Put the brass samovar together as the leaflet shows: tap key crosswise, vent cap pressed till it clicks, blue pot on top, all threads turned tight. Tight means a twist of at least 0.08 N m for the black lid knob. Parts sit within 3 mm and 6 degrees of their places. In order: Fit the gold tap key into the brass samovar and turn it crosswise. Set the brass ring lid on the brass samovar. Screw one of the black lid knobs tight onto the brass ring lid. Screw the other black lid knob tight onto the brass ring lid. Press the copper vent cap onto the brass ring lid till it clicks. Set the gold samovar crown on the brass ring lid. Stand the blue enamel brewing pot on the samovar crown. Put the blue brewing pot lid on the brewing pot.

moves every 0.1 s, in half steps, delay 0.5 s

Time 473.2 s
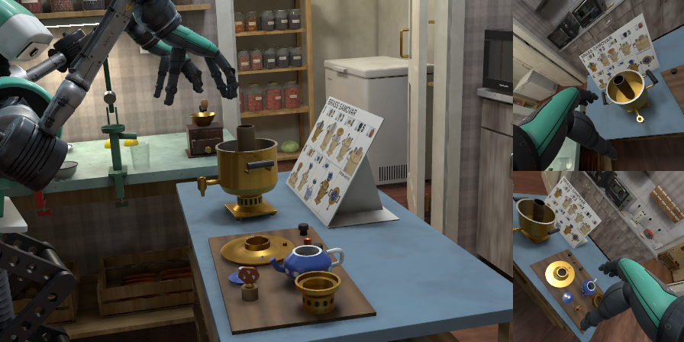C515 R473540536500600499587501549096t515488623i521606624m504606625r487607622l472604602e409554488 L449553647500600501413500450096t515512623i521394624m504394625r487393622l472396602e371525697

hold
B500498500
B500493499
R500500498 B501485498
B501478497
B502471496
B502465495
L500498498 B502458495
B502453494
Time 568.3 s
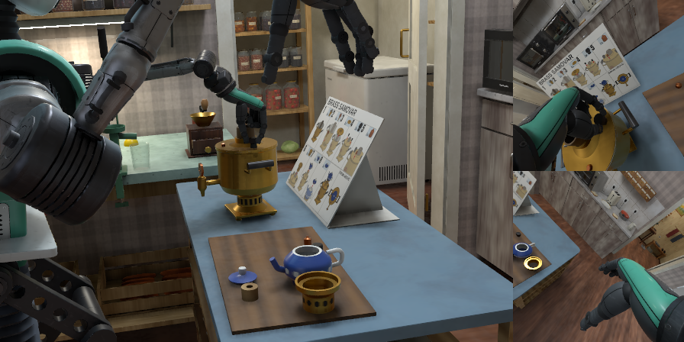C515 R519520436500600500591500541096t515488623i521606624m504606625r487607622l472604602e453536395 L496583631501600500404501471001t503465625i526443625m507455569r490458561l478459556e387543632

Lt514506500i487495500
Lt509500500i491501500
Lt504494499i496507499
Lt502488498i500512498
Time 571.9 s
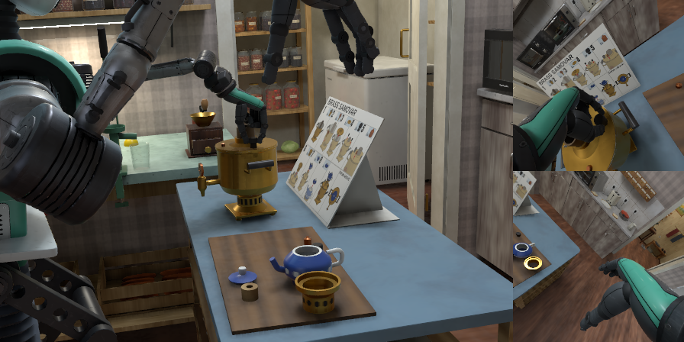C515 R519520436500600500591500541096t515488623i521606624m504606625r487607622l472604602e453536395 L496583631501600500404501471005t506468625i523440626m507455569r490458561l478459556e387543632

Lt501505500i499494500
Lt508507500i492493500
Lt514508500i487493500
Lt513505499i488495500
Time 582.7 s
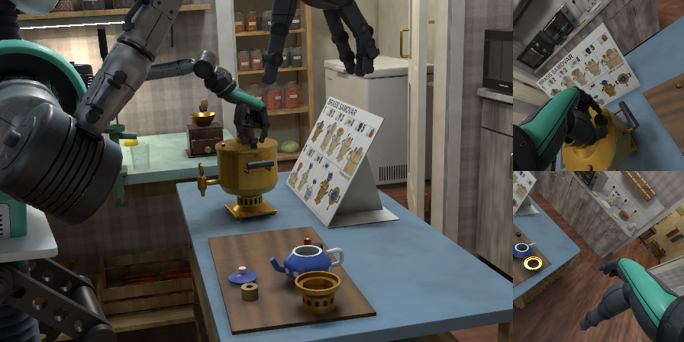C515 R519520436500600500591500541096t515488623i521606624m504606625r487607622l472604602e453536395 L496583631501600500404501471014t515473624i516433625m507455569r490458561l478459556e387543632

Lt496489498i504511497
Lt496488498i504512497
Lt497487498i503512497
Lt499486498i503512497
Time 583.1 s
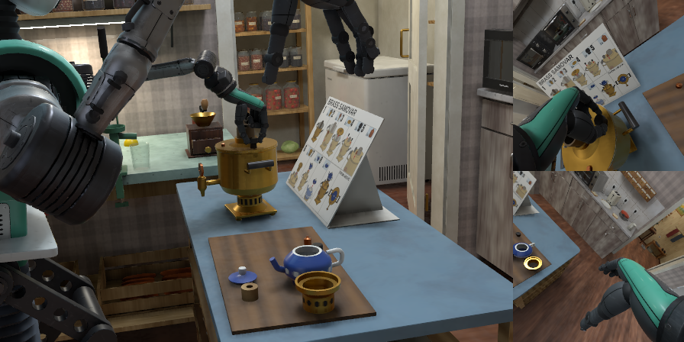C515 R519520436500600500591500541096t515488623i521606624m504606625r487607622l472604602e452536395 L497583631501600500404501471009t514470624i516436626m507455569r490458561l478459556e387543632

Li501511497
Lt496497500i503501500
Lt495501500i504497500
Lt495502500i505496501
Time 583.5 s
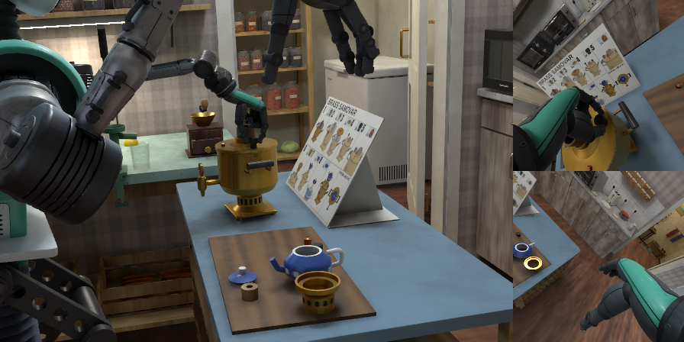C515 R519520436500600500591500541096t515488623i521606624m504606625r487607622l472604602e453536395 L496583631501600500404501471006t507468625i522439626m507455569r490458561l478459556e387543632

Lt499504499i502495500
Lt505506500i495493500
Lt512508500i488493500
Lt514506500i486494500
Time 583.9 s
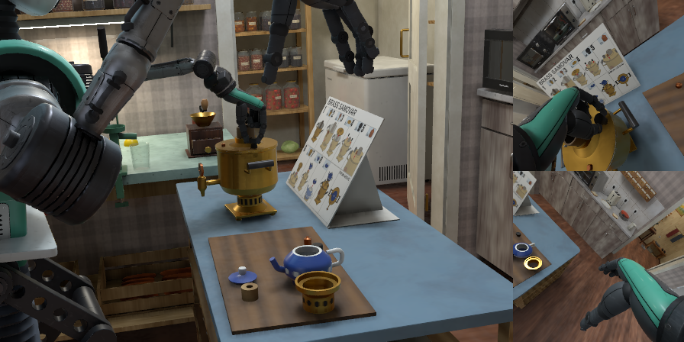C515 R519520436500600500591500541096t515488623i521606624m504606625r487607622l472604602e453536395 L496583631501600500404501471001t502466625i528443625m507455569r490458561l478459556e387543632

Lt510502500i490499500
Lt506495499i496506499
Lt502489498i500512498
Lt501487498i501513498
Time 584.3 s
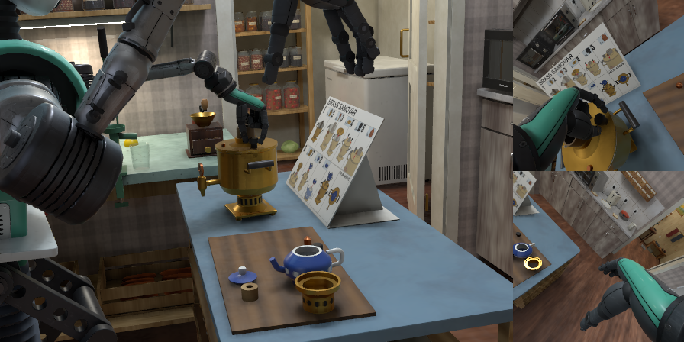C515 R519520436500600500591500541096t515488623i521606624m504606625r487607622l472604602e453536395 L496583632501600500404501471010t503470624i527436626m507455569r490458561l478459556e387543632

Lt498490498
Li502511497
hold
Lt498490498i503511497
